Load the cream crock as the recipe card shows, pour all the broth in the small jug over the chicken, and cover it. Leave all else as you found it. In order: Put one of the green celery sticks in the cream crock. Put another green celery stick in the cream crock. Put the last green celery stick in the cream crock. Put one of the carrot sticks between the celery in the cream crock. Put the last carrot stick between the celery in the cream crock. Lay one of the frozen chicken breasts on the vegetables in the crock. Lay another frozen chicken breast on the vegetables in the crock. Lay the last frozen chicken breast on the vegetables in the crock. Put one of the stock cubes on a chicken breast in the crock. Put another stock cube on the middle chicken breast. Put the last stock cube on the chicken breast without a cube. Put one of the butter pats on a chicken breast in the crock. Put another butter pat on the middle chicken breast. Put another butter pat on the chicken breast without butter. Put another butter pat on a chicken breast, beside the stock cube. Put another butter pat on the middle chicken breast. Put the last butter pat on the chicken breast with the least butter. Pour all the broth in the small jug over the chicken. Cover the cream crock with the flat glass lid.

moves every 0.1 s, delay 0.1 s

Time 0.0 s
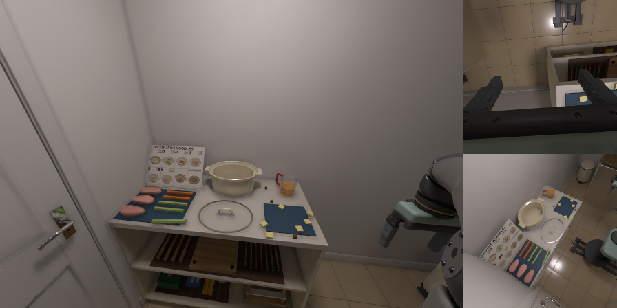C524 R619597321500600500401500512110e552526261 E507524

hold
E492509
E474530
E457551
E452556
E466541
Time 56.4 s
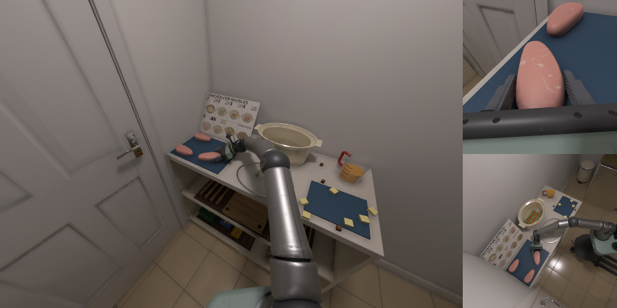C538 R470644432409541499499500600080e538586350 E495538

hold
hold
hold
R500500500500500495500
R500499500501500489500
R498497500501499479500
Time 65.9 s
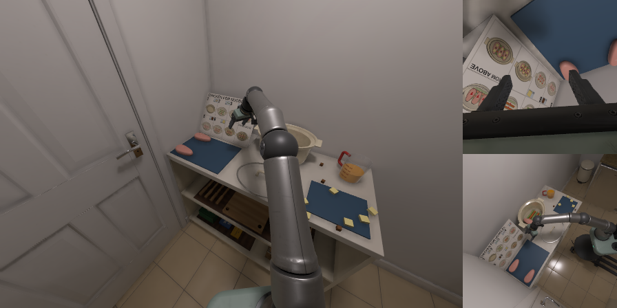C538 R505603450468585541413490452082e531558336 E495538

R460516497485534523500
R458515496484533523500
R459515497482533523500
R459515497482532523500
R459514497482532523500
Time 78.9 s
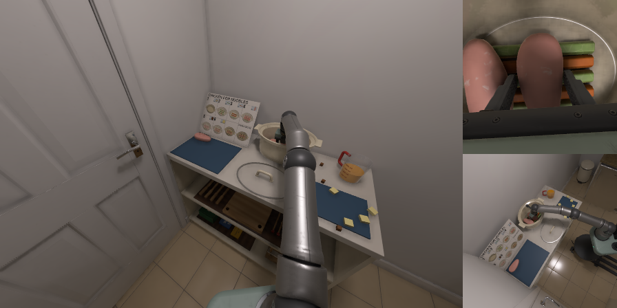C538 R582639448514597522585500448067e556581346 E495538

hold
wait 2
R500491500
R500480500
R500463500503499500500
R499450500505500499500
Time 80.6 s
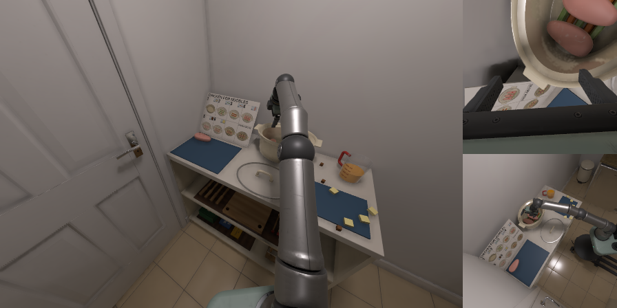C538 R555590454499588548495548412110e546564340 E495538

R463500508503535528500e483487492
R464506507502534529500
R464511507501534530500
R464515507499533530500
R463519508498532531500
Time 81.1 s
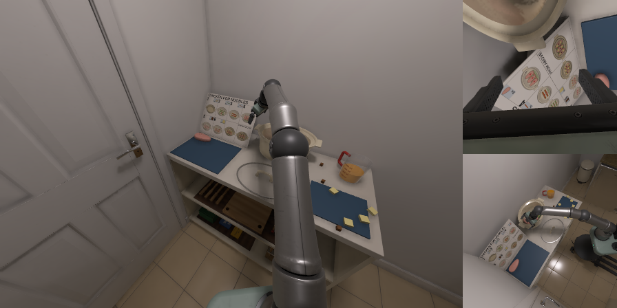C538 R534593458487581557421526445110e538557336 E495538

R464519508497532532500
R464519507496532532500
R463520507495531532500
R463520507494530533500
R465520507494529534500
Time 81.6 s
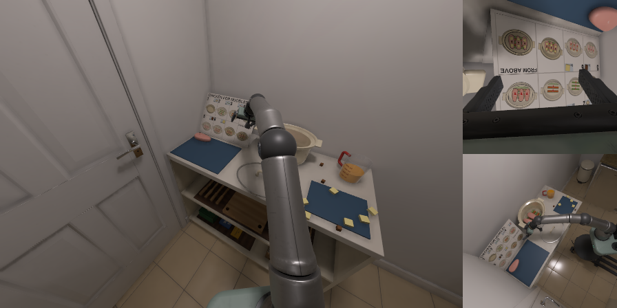C538 R514604463475574563406467502110e530557335 E495538

R464520507493528534500
R463519507492527534500
R464520508490526535500
R464519507490526535500
R464519507489525535500
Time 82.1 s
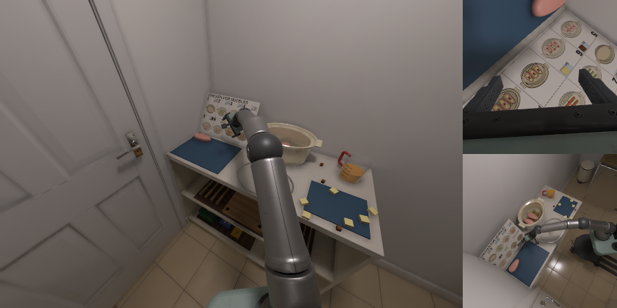C538 R494615467464564568460424551110e523561338 E495538

R463519507488524536500
R465520508487523537500
R464519507487522537500
R464518507486521536500
R464519507486520536500
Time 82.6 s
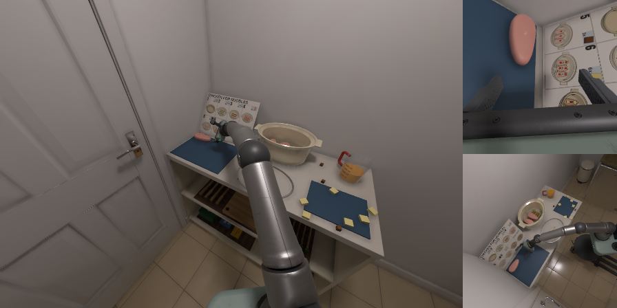C538 R473626471455553572541440569110e517570342 E495538

R464519507486518537500
R467517506486516535500
R476513505488512526500
R484508503493507517500
R493503502497503508500
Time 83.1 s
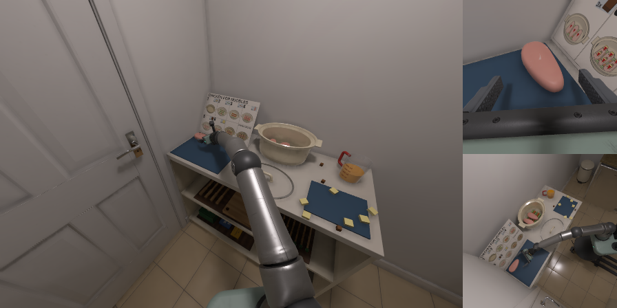C538 R457635474449542575581495558110e512583347 E495538

R499501501499501502500
hold
hold
R498504503
R495510506
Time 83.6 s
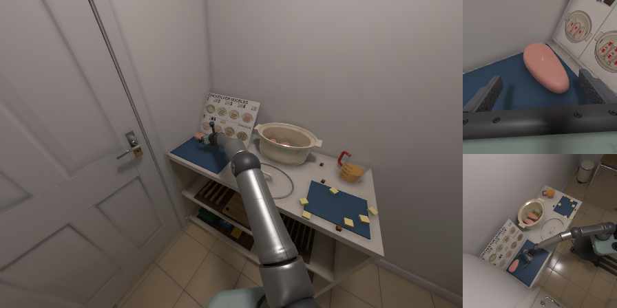C538 R455635475448541575582500557110e512585348 E495538

R492516510500501500500
R492517513
R492516512
R494512508
R496505503
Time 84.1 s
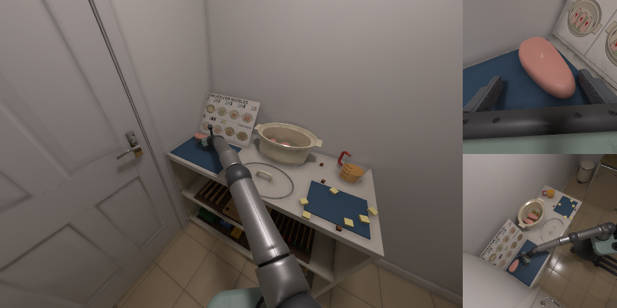C538 R452643480449541575583500556110e506602350 E495538

hold
hold
R500501501500500500460
R500500500500500500460
R500500500500500500460
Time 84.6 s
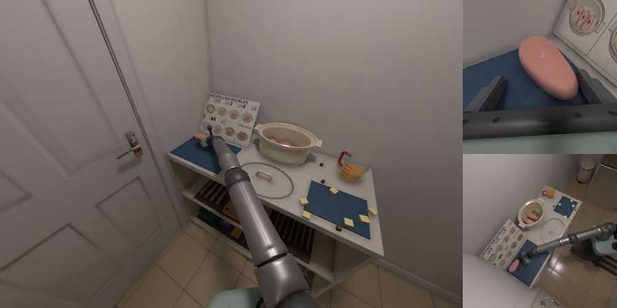C538 R451644481449541576583500556105e506607350 E495538

R500500500500500500460
R500501500500500500460
R500501500500500500490
R500501500500500499490
R500501500500500499490
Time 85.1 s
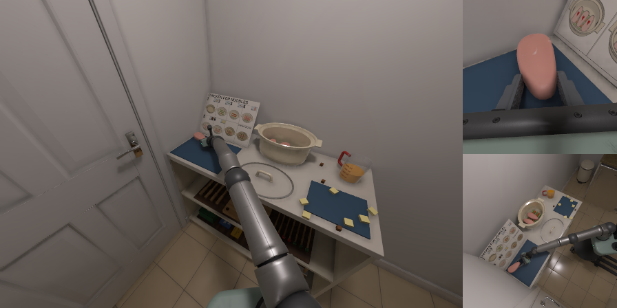C538 R451644481449541576583500556047e506607350 E495538

hold
hold
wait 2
R501500498
R503500495500499500500
R505500492
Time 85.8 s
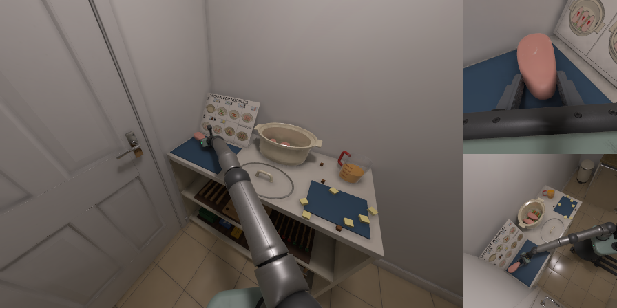C538 R451644480449541576583500556047e506605350 E495538

R505500490500498499500
R504499487499497499500
R505499485499497500500
R507499482500496500500e518473497
R508499480500496500500e521474497
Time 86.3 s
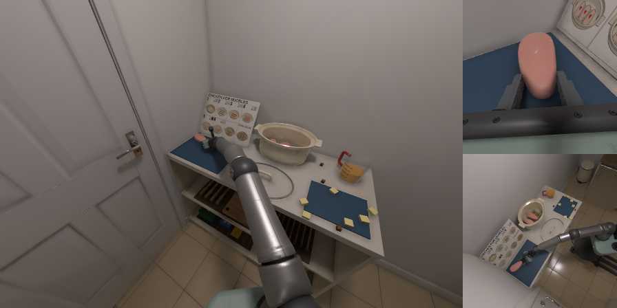C538 R454644474446542573581500559046e512591349 E495538

R509499477499496499500e526474496
R510499474499495499500e528475495
R511499471500494500500e527476494
R512499469500493500500
R513499467500493500500
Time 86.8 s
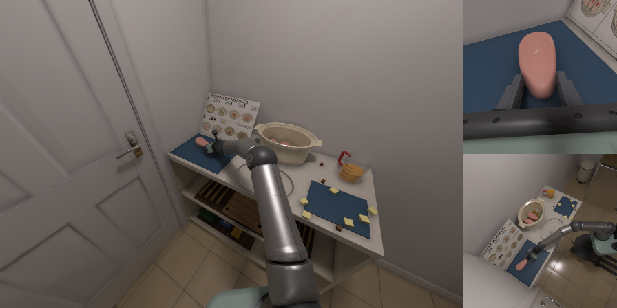C538 R459644460440543568575500566046e526577347 E495538

R513500466500493500500
R514500466500493500500
R514500467500493501500
R514499467500494501500
R514499466500494501500
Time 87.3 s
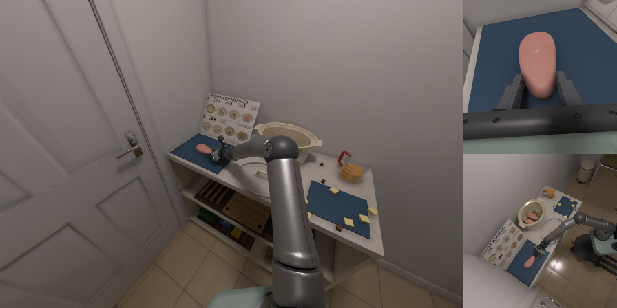C538 R466644441432543559566500575046e537565341 E495538

R513499466501493501500
R513500467501493501500
R513501469500494501500
R512501473500494501500
R508501481
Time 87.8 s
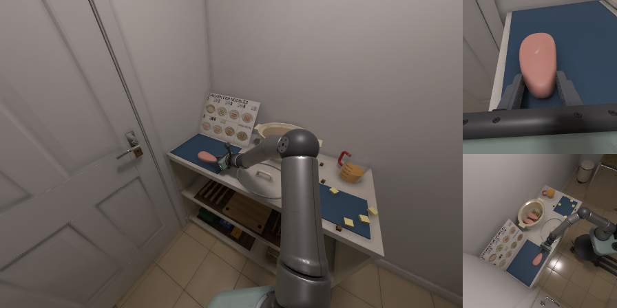C538 R473644423425542551557500582046e545556334 E495538

R505501489501498500536
R502501495
hold
hold
hold
hold
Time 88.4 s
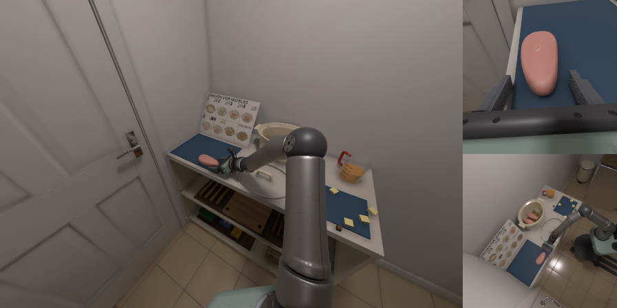C538 R476644417423541549553499585081e547554332 E495538

R497500501496499494500
R495500503492499488500
R492499504489500483500e466486490
R493499505488501480500e446485488
R492497505487501479500e438491488
